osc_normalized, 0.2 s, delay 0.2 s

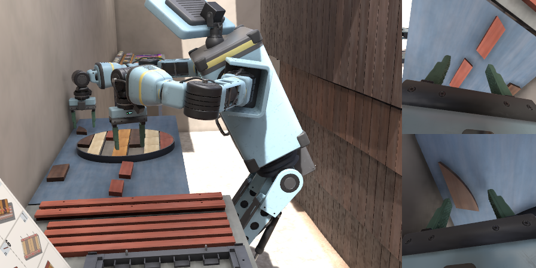R 660 -332 37, 0 0 -100, -100 -3 0, 72. L 422 332 134, 0 0 -100, 97 26 0, 70. Base. Camera 323 1853 583, -8 -96 -27, -100 9 -2

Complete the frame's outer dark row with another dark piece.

[0.026, -0.004, -0.021, 0.001, 0.001, 0.015, -0.30, 0.000, 0.000, 0.000, 0.000, 0.000, 0.000, -0.27, 0.000, 0.000, 0.000]
